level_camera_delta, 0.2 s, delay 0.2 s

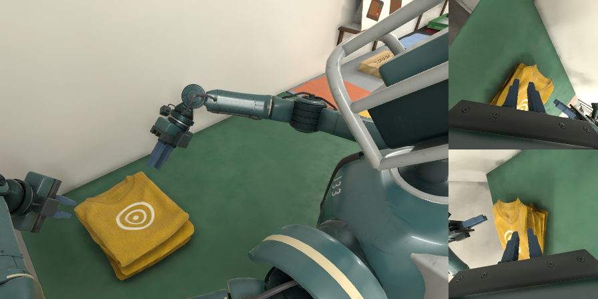R -193 528 618, -53 72 -46, 45 69 56, 18. L -370 531 466, 20 82 53, 30 -57 77, 18. Base. Camera 638, -1 62 79, 100 1 0

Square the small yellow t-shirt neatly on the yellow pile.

R509482492516480495500 L510482494491481505501
